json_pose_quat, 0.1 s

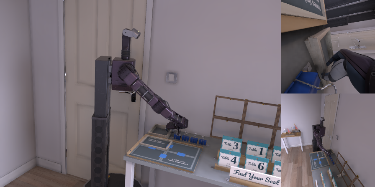R 424 19 32, 11 64 -76, -93 33 14, 13, tips 13 21 105, 13 58 106, 5 36 62, -8 33 55, -18 33 50. Base. Camera 170 -1879 838, 0 97 -26, 100 1 6
{"arm": {"position": [0.424, 0.019, 0.032], "rotation": [0.240, -0.523, 0.778, 0.252], "gripper": 0.013, "thumb": [0.013, 0.021, 0.105], "index": [0.013, 0.058, 0.106], "middle": [0.005, 0.036, 0.062], "ring": [-0.008, 0.033, 0.055], "little": [-0.018, 0.033, 0.050]}, "base": [0.000, 0.000, 0.000]}

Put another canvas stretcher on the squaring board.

{"arm": {"gripper": 0.006, "thumb": [0.013, 0.027, 0.105], "index": [0.013, 0.053, 0.106], "middle": [0.005, 0.037, 0.062], "ring": [-0.008, 0.034, 0.055], "little": [-0.017, 0.033, 0.050]}}
